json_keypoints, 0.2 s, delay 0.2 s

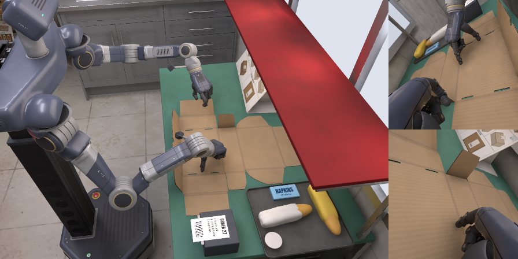R 571 -119 13, 1 0 -100, 68 73 1, 72, tips 15 -14 122, 15 104 124, 6 43 74, -10 40 67, -22 39 60. L 563 153 85, 4 -11 -99, -37 92 -12, 30, tips 18 -17 108, 16 -80 111, 6 -44 74, -10 -40 66, -21 -39 60. Base. Camera 425 -879 982, 7 69 -72, 99 -12 -1
{"right": {"points": [569.6, -119.3, 132.8, 539.3, -152.6, 12.3, 602.3, -85.2, 13.2], "thumb": [15.1, -13.7, 121.5], "index": [15.4, 103.8, 123.9], "middle": [6.0, 43.4, 74.3], "ring": [-10.0, 39.7, 66.6], "little": [-21.6, 39.1, 59.6]}, "left": {"points": [557.7, 166.2, 204.4, 553.8, 176.3, 82.3, 572.1, 130.1, 88.2], "thumb": [18.2, -16.9, 107.5], "index": [15.7, -80.2, 110.7], "middle": [6.1, -43.6, 74.2], "ring": [-9.7, -40.3, 65.8], "little": [-21.4, -39.2, 59.5]}, "base": [0.0, 0.0, 0.000]}

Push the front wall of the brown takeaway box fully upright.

{"right": {"points": [567.9, -119.4, 114.3, 541.7, -148.3, -5.6, 593.2, -90.8, -5.8], "thumb": [8.5, -6.5, 122.2], "index": [18.4, 91.0, 127.3], "middle": [5.7, 44.0, 74.6], "ring": [-10.6, 40.4, 66.7], "little": [-21.5, 39.0, 59.5]}, "left": {"points": [550.2, 152.1, 249.0, 545.7, 162.7, 126.7, 565.3, 113.9, 133.2], "thumb": [15.2, -13.1, 109.4], "index": [15.8, -80.1, 110.6], "middle": [6.1, -43.6, 74.3], "ring": [-9.8, -40.4, 65.0], "little": [-20.8, -39.0, 58.8]}, "base": [0.0, 0.2, 0.001]}
